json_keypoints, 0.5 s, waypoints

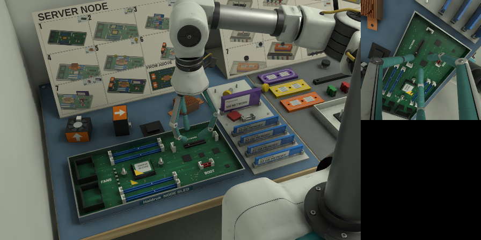R 489 2 910, -1 -1 -100, -100 -2 1, 35, tips 0 -25 199, 21 12 199, -20 11 199. Camera -167 242 1575, 71 -23 -66, -33 -94 -2
{"arm": {"points": [490.1, 3.2, 1029.9, 516.5, 2.6, 909.7, 461.2, 1.8, 910.2], "thumb": [0.0, -25.1, 199.1], "index": [21.0, 12.1, 199.4], "middle": [-20.0, 11.4, 199.1]}}

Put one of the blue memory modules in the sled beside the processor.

{"arm": {"points": [503.2, -135.6, 1044.8, 521.3, -136.5, 924.3, 478.9, -137.2, 925.4], "thumb": [0.0, -18.8, 197.5], "index": [11.4, 6.2, 197.3], "middle": [-11.6, 6.7, 197.0]}}
